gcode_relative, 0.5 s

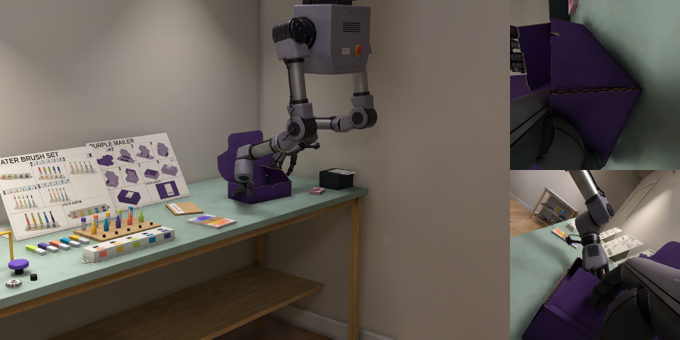R 298 -90 101, 7 34 -94, 16 93 34, 45, tips 15 17 124, 23 76 125, 5 78 125, -14 78 122, -35 78 109. L 375 136 21, 75 -1 -67, 2 100 1, 4, tips 11 -38 123, 21 -56 123, 5 -58 124, -12 -59 121, -31 -60 109. Base. Camera -1495 2268 693, 63 -76 -19, -77 -64 0

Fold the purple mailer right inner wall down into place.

T1 G91 G1 X7.2 Y19.0 Z-37.8 A-2.4 B-4.0 C0.2 S44.9
T1 M100 (thumb) 0.3 -3.1 -0.1
T1 M100 (index) -0.2 1.4 -0.1
T1 M100 (middle) 0.0 -0.6 0.0
T1 M100 (little) 0.3 -2.6 0.0
T2 G91 G1 X0.0 Y0.0 Z0.0 A0.0 B0.0 C0.0 S0.0
